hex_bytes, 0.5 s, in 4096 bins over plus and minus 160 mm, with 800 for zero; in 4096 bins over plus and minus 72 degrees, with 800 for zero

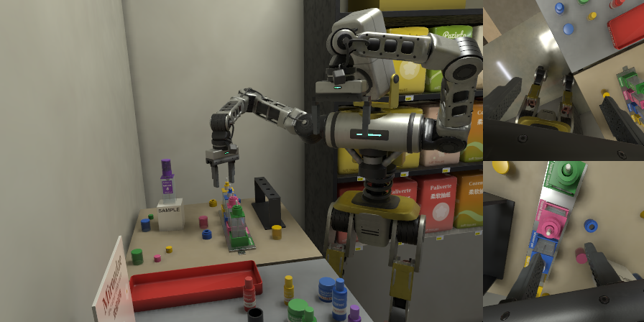R -80 378 1218, 0 100 0, -76 0 -65, 57. L 237 158 891, 0 100 0, -86 0 51, 110. Base. Camera 1395, -1 24 97, 100 5 0

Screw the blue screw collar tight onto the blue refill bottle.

6C9AF9B687FF8004677A7800800800800800800000800800800
